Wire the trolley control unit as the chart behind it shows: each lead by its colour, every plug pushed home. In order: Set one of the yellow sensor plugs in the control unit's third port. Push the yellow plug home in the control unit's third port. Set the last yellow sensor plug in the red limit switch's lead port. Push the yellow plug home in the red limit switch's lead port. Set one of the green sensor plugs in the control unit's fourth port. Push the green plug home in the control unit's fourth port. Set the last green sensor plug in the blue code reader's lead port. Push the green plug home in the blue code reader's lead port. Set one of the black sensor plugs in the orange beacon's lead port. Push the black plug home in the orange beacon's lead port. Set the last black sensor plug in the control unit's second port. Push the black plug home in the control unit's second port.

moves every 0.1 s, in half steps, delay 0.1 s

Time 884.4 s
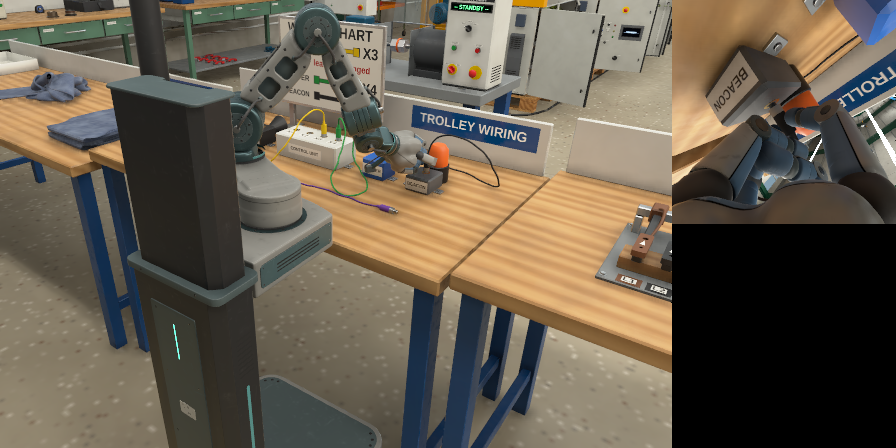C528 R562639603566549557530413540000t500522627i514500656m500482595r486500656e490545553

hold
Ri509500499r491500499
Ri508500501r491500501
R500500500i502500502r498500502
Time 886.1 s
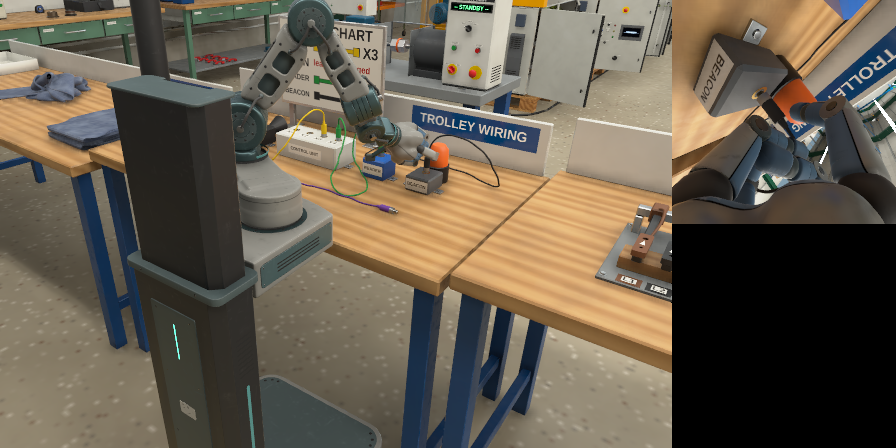C528 R562633603566550556538413532000t500522627i523500658m500482595r478500657e486541553

hold
hold
Ri490500500r510500500
hold
Ri490500500r510500500
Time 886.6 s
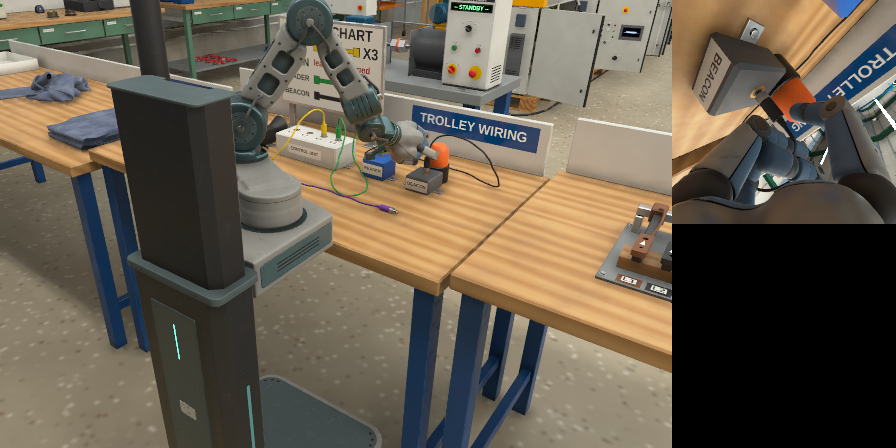C528 R562633603566550556538413532000t500522627i521500658m500482595r479500657e486541553

Ri493500500r506500500
Rr504500500
Ri496500499r506500499
Ri495500498r508500498
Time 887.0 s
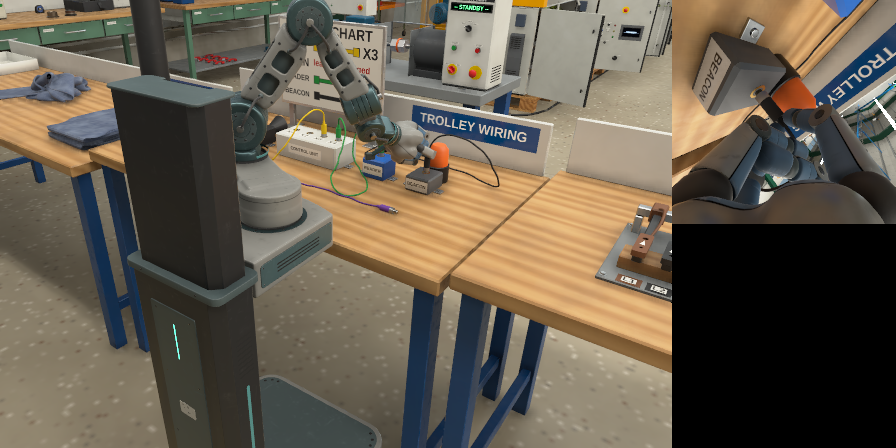C528 R562633603566550556538413532000t500522627i512500659m500482595r488500658e486541553

Ri493500497r510500497
Ri491500495r511500496
R500502500i489500494r511500494
Ri487500492r508500494
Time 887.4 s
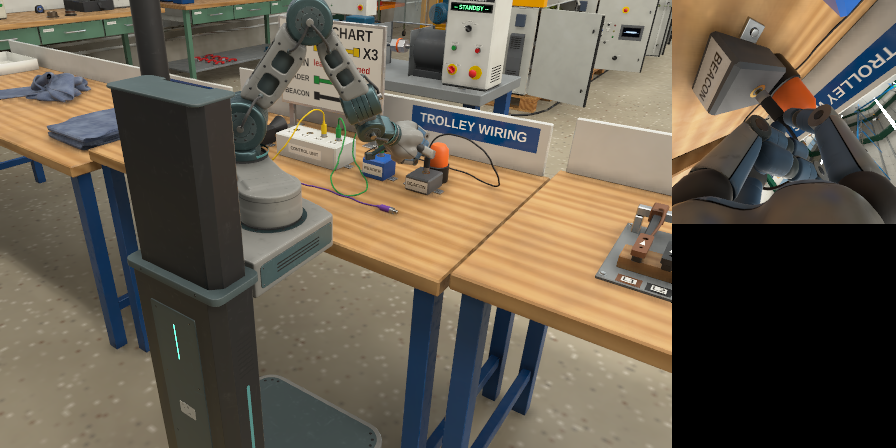C528 R562633603566550556538413532000t500522627i512500659m500482595r490500659e486541553

hold
hold
R501504499
R501508499
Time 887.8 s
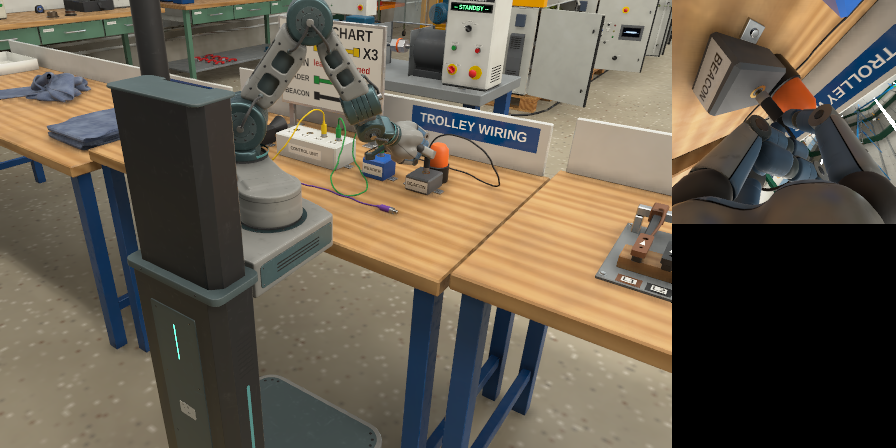C528 R562633603566550557538413532000t500522627i511500658m500482595r489500658e486541553

R501514499
R500520500
R497526500i499500500r502500499
R497528500i499500501r505500499
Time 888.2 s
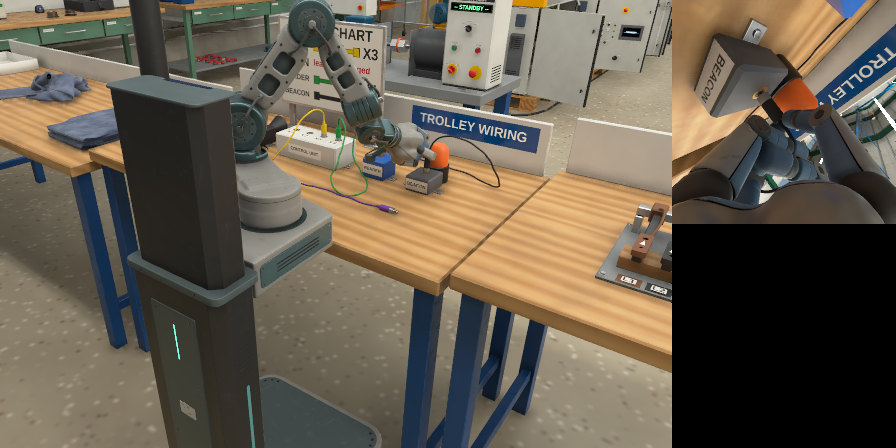C528 R562634603566549557537413532000t500522627i510500657m500482595r488500658e488542553

R500528500i498500501r508500497
R499530499i497500501r511500497
Ri495500500r512500495
R500530500i494500499r513500494
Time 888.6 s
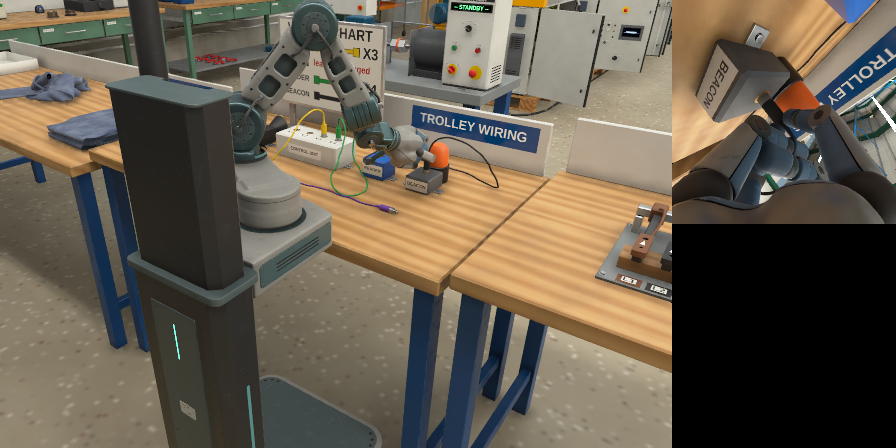C528 R562635603567547557536412531000t500522627i511500659m500482595r489500659e489544553

hold
hold
R501522501
R501514501
R501506501
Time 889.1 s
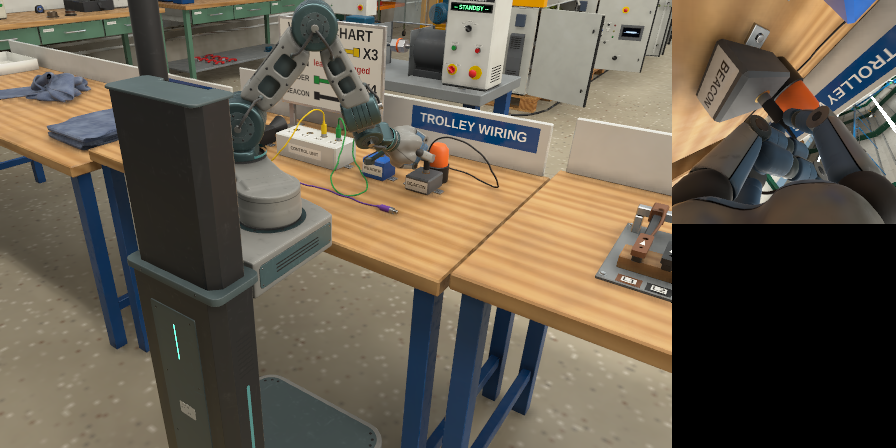C528 R562635603567548557536412531000t500522627i511500660m500482595r489500659e489543553

R501502501
R503498503i498500497r502500498
R503494503i501500498r503500497
Ri502500499r502500497
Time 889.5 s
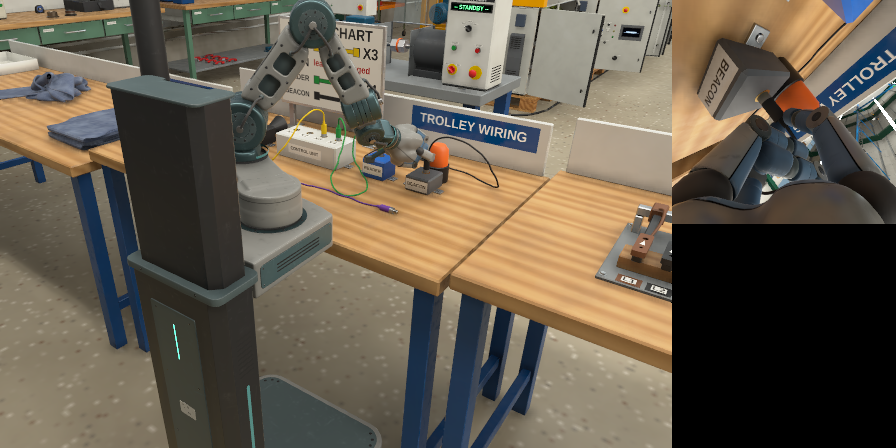C528 R562635603566550557538413532000t500522627i512500660m500482595r489500659e488542553

Ri499500497r504500496
Ri495500496r505500496
Ri495500498r507500496
Ri503500499r495500499
Ri508500500r490500500
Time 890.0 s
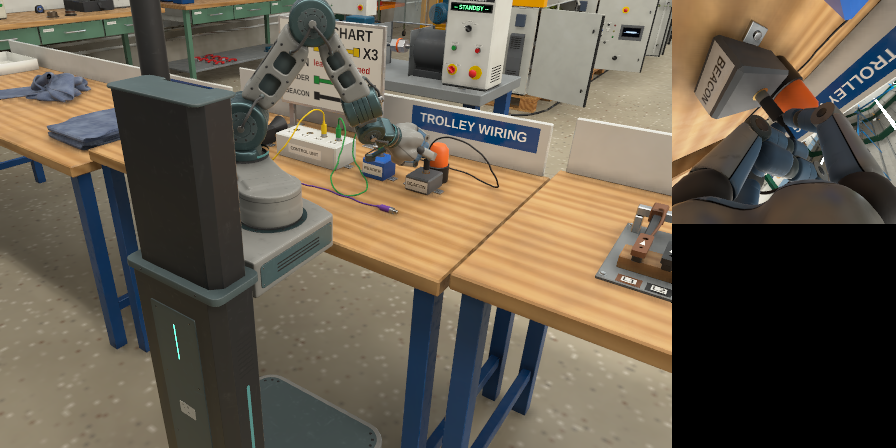C528 R562634603566550556538413532000t500522627i512500657m500482595r489500657e487541553

Ri510500500
Ri506500501r493500501
Ri501500501r499500501
Ri498500501r502500501
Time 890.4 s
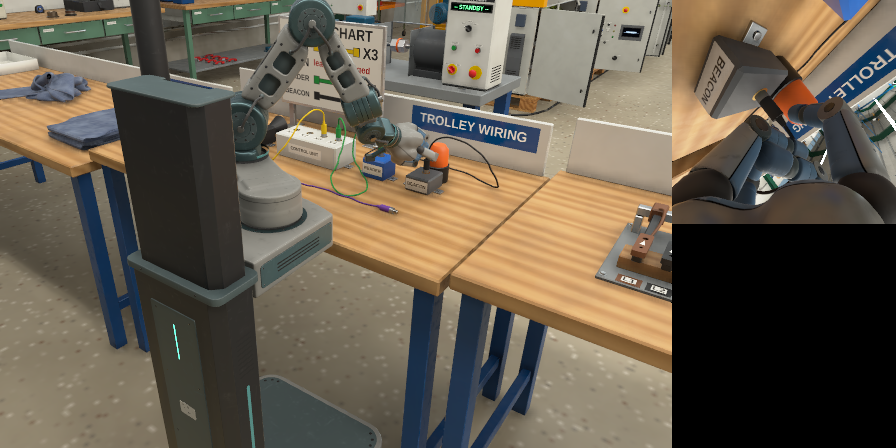C528 R562634603566550557538413532000t500522627i521500657m500482595r480500657e487541553

Ri497500500
hold
hold
hold
R482494487
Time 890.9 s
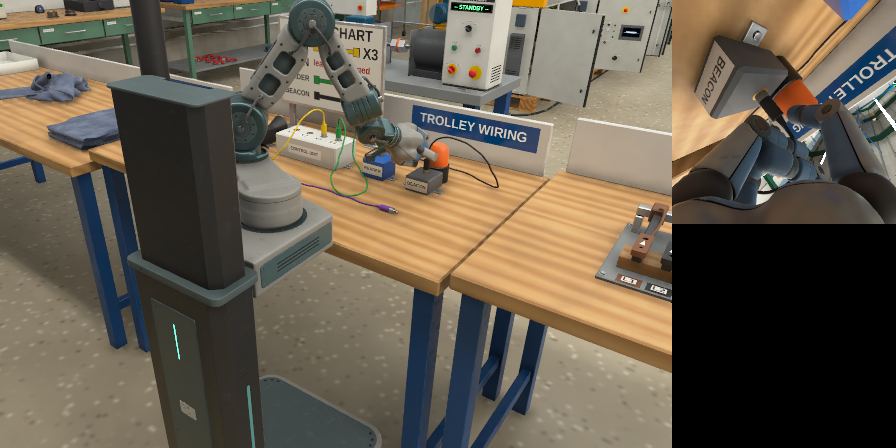C528 R562634603566550557538413532000t500522627i518500658m500482595r482500658e487541553

R463484475
R442454477503500503500
R433430491508500510500
R445430507523500529500
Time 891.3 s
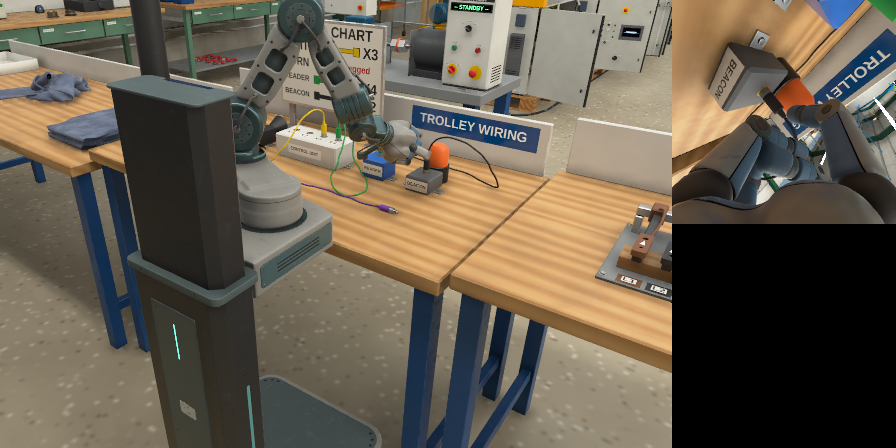C528 R555629600565550557539413531000t500522627i518500658m500482595r482500658e479537550

R468444520535500548500
R486456528537502560500
R489462533533504565500
R489464539529506567500
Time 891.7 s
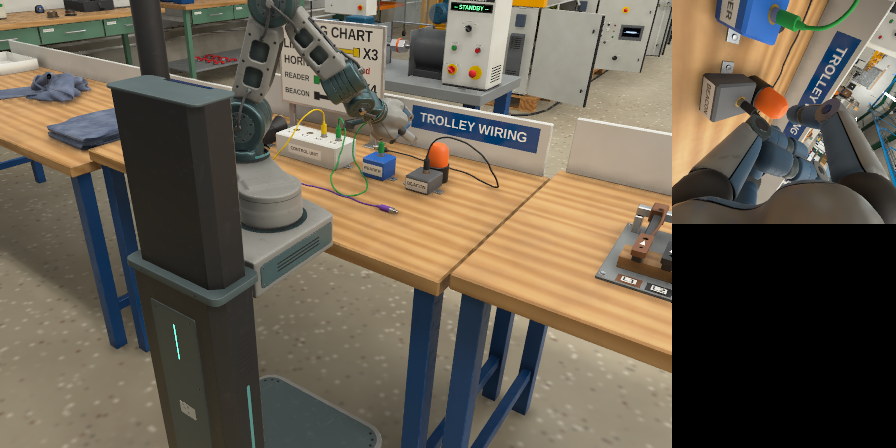C528 R546617603550555567564424514000t500522627i518500658m500482595r482500658e469531550

R494468543522506568500
R497474545518508570500
R495480550512510570500
R497484554505512569500
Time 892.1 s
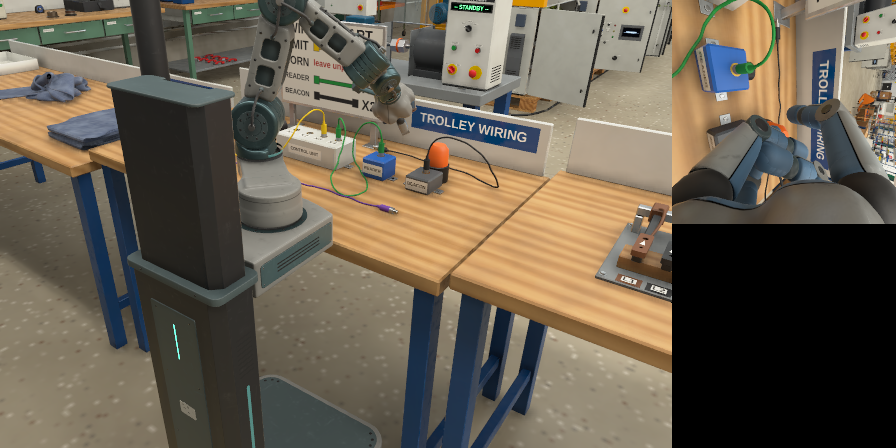C528 R544611612525562574593463499000t500522627i518500658m500482595r482500658e475531552

R500490557499514569500
R500496559494516570500
R500502562488518570500
R500510565481520566500
